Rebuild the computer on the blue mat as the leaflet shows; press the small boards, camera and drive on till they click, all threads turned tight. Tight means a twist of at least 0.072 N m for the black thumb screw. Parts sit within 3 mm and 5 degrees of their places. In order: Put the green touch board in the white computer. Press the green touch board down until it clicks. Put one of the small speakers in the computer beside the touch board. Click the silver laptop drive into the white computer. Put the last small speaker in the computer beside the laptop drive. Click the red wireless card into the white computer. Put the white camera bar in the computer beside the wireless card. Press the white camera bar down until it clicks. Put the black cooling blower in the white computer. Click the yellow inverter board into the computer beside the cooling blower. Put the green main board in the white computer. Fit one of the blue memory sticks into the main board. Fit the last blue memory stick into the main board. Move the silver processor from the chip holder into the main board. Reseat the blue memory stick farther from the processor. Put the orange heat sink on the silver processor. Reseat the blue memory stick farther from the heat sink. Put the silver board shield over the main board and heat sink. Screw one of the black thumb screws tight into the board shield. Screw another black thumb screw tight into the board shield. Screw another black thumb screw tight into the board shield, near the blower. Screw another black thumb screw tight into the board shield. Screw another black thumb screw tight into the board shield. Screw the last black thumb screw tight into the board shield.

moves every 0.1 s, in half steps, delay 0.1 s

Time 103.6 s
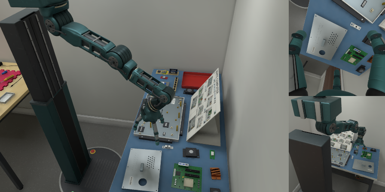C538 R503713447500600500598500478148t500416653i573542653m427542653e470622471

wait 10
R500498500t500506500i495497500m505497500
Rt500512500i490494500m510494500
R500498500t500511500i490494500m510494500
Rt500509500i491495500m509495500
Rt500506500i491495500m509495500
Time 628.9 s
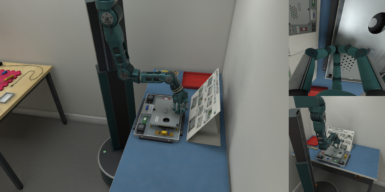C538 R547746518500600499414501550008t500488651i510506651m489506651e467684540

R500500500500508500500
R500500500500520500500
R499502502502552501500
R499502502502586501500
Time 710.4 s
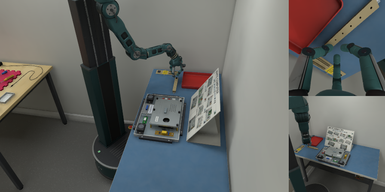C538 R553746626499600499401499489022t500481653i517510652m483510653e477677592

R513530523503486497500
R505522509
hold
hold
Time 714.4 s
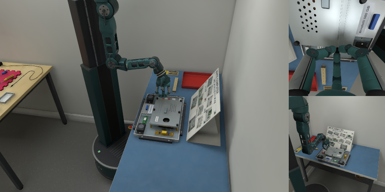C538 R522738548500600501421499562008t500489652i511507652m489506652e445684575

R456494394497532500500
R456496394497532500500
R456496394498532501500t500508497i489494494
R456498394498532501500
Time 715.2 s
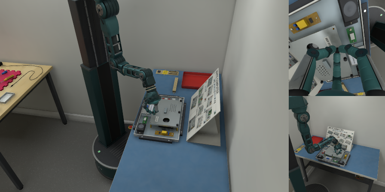C538 R505737507500600501456499590008t500489653i511507652m489506652e451684571

R481518451497514503500
R491518476
R498512491497502500500
hold
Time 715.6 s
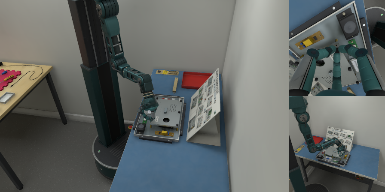C538 R501740498499600500464500593008t500489653i511507652m489506652e454684566

R500504500
R500502500
hold
hold
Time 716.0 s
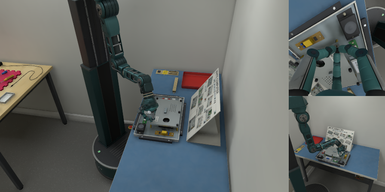C538 R501741498500600500464500593008t500489653i511507652m489506652e454684566

R503508500
R503516500
R503516500
R502512499
R500508500
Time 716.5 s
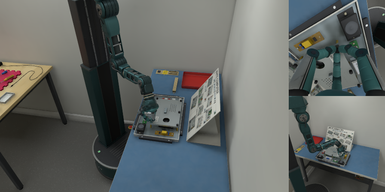C538 R501743498500600500464500593008t500489653i511507652m489506652e454684566

R500506500
hold
R500502500
hold
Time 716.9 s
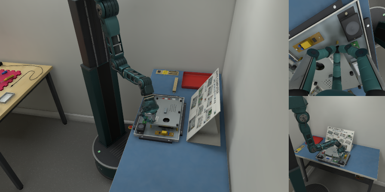C538 R502745498500600500464500593008t500489653i511507652m489506652e454684566

hold
R500502500500508500500t500504498i494497497m506497497
R498504501500522500500t500499500i499500500m501500500
R498504501503552500500t500501500
R500504503503584500500t500501500i499500500
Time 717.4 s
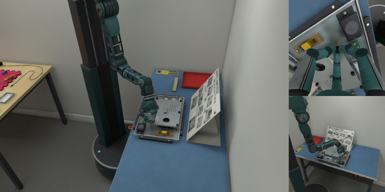C538 R502745498500600500470500595009t500488653i512507652m489507652e454684566

R501504502501606502500
R500502500498616501500t500502499
R502500499498620501500
R502500499500622500500i500500499m501500499
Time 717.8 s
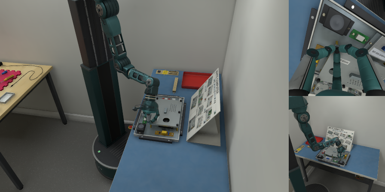C538 R501746498500600501537499593010t500487654i512507652m489507653e461682561

R502500499501622502500t500495499i505503499m495503499
R500500500501620502500t500492498i508505499m492504499
R500500500501554502500t500491498i508505500
R502500499500462500500t500495500i503502501m497502501
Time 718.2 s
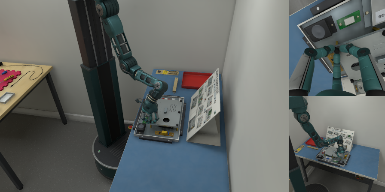C538 R501746498500600500594500533018t500483652i516509651m485508652e472677550

R501502502502398499500t500499501i499500501
R498500504500380500500t500501501
R497500503500376500500
R500500500500376500500
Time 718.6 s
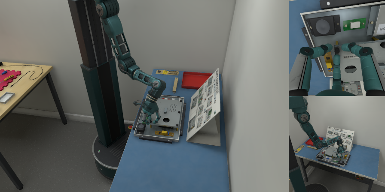C538 R502746498500600501568500573025t500479652i518511652m482510652e467680556

R500500497499380498500
R502500499499388498500
R499500498497408497500t500505500i496498500m504498500
R499500498497440497500
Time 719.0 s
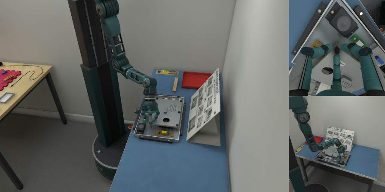C538 R502746498499600501491499600024t500479652i518510652m483510652e457683564

Rt500505500i496498500m504498500
R500500500499500498500t500505500i496498500m504498500
R500500500500530500500t500501500i499499500m501499500
R501500502500566500500t500504498i494497497m506497497
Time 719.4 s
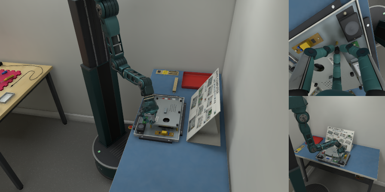C538 R501746498500600500467500594014t500485652i514508652m487508652e454684566

R501500502500596500500t500508496i490494494m511494494
R502500499500612500500t500511494i487492492m514492492
R502500499500618500500t500511495i489493494m512493493
R502500499500622500500
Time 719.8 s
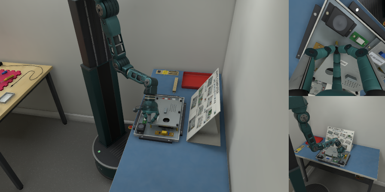C538 R501746498500600501525499597008t500487652i511506651m490506651e460683562

R502498499500622500500t500507497i492496496m508495496
R502498499501622502500t500502499i498499499m502499499
R502498499501600502500t500499500i501500500m499500500
R502498499501518502500t500499500i501501500m499501500
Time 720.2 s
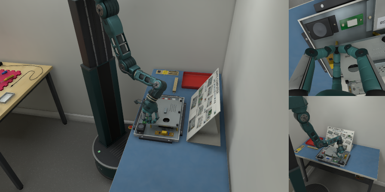C538 R501746498501600500589500545009t500487652i511506651m489506651e470678552

R500500500502432499500t500498500i501501500m498501500
R498500501502386499500t500498499i501501499
R498500501500378500500t500496499i503501499m497502500
R500500500500378500500t500497500
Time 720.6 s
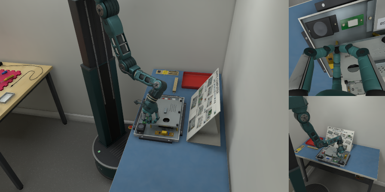C538 R501746498500600501576499565013t500485652i513508651m488507652e468680555

R500502500499380498500i502501500m497502500
R500500500499386498500t500498501i502501502m497502501
R500500500499394498500t500500501i502501502m500500501
R500498500499422498500t500504501i498499502m503498501
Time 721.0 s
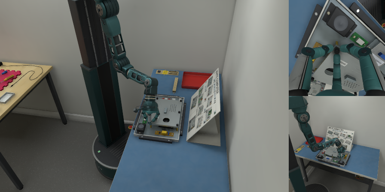C538 R501746498499600501502499600020t500481652i515509651m485509652e458683564

R499500498499456498500i496498500
R500500500500486497500t500506500i495497500m504497500
R500502500502508499500t500503499i497498499m503498499
R500502500502544499500t500506497i493496496m507496496
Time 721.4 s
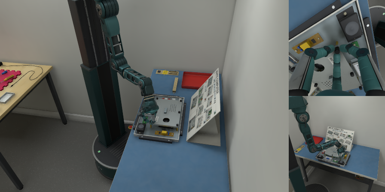C538 R501746498499600500465500594013t500486653i513508653m487507653e454684566

R500502500500580500500t500508496i490494494m511494494
R501500502500604500500t500509496i489494494m512493494
R501500502498614501500t500510495i488493494m513493493
R502500499498620501500
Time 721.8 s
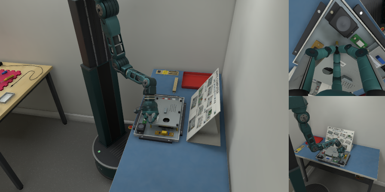C538 R501746498500600501513499599008t500488652i511506651m489506652e458683563

R502500499501622502500
R502500499501622502500t500505498i494497497m506496497
R502500499501622502500t500499500i500500499m500500501
Ri501501500m499500500
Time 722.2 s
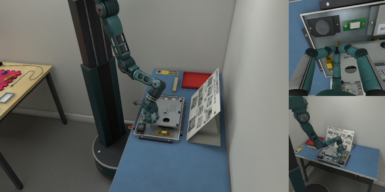C538 R501746498500600500583500556008t500488652i511506652m490506652e469679554

R502500499502480499500t500498500i501501500m498501500
R501500502502408499500t500498500i501501500m498501500
R500500503500380500500t500497500i502501500m497502500
R498500501500376500500t500495500i505503500m495503500
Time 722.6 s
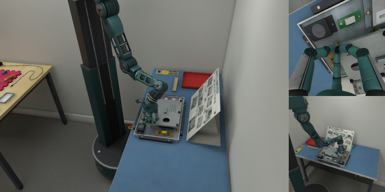C538 R502746498500600500584499554013t500485652i513508652m488507652e470679553

R498500501500376500500i504502500
R500500500499382498500
R500500500499388498500
R500500497499402498500t500504500i497498500m503498500
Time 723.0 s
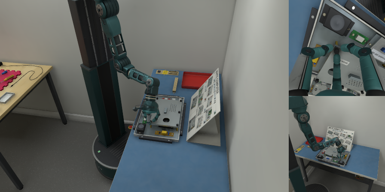C538 R501746498499600501514499599022t500480652i517510652m484509652e459683563

R500500497497434497500t500505500
R502500499499466496500t500505500
R500500500500488497500t500504500i496498500m503498500
Rt500503500m503498500
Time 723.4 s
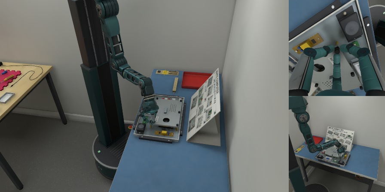C538 R501746498500600500465500594016t500485652i515508652m486508652e454684566

R500500500500500500500t500501500i499499500m501500500
Rt500504498i495497497m505497497
R500500500500502500500t500507496i491495495m509495495
R500500500500510500500t500509496i489494494m511494494
R500498500500526500500
